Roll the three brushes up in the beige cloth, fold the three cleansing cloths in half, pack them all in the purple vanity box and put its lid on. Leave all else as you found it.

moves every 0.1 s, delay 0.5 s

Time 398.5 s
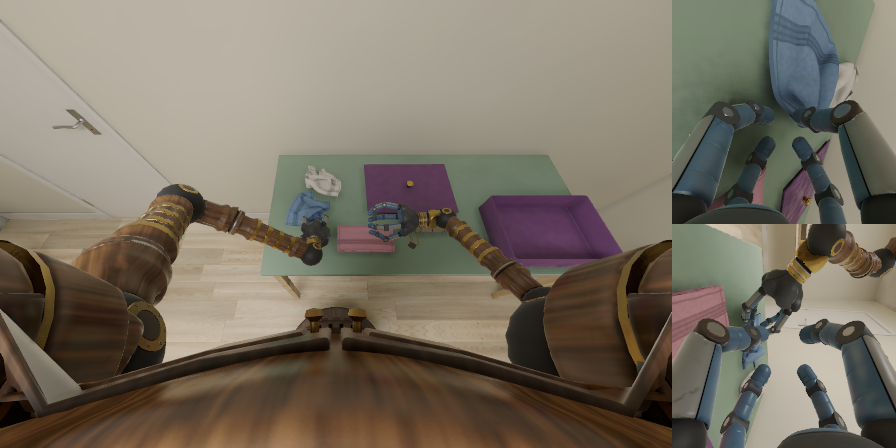C563 R537703358401514502491429570059t500461679i539500679m500539679r461500679e630647266 L477736373500563577424450541039t500529679i529500679m500471679r470500679e398625328 E500562

hold
L500500499t500502500i502500500m500498500r498500500
L501501500501500500500
L501501501502500500500t500504500i503500500m500497500r497500500
L502501502503500500500
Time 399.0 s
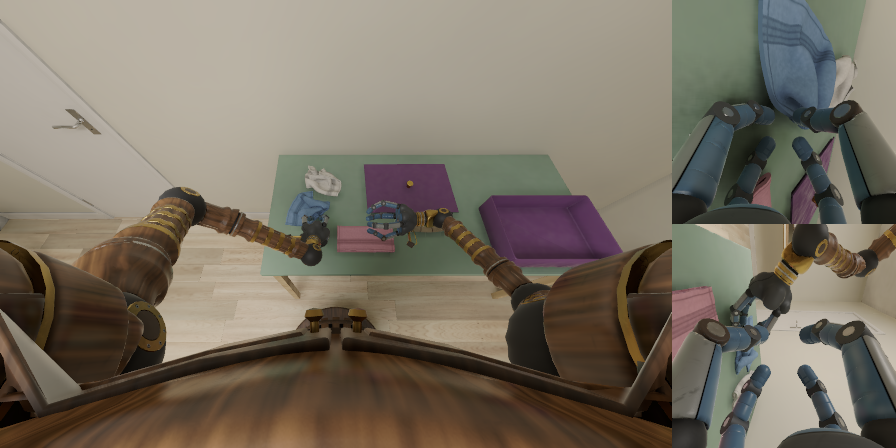C563 R536703359400508500494429571060t500461679i539500679m500540679r460500679e627649268 L477736374499562579429444543039t500529679i529500679m500471679r470500679e398626327 E500562

L502502503503500500500t500503500i504500500m500497500r497500500
L502502504503500500500t500502500i503500500
L502501504
L501500505
L501500506m500498500
L500500507
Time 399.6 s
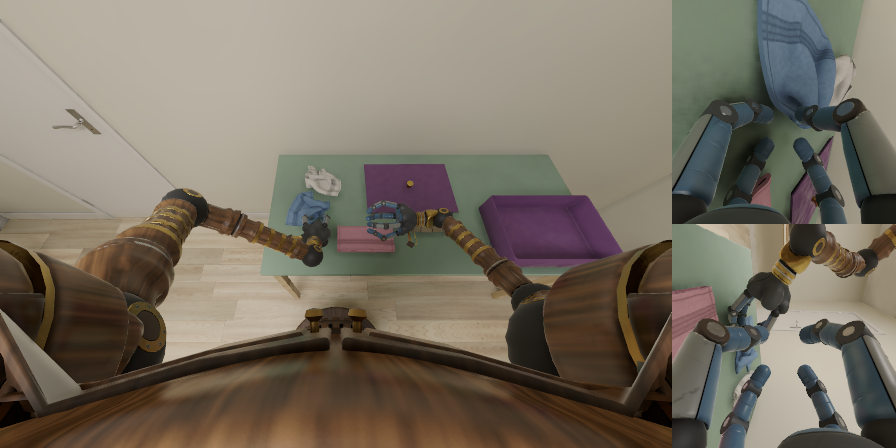C563 R536703359400509500494429571060t500461679i539500679m500540679r460500679e627649268 L478737375499560580429443542045t500533679i532500679m500468679r468500679e399628326 E500562

L499500506m500498501e499502498
L499500506i501499501m500498501e496504494
L498500505m500498501e495506492
L497500504e494506492
L495500503m501498501e494505493
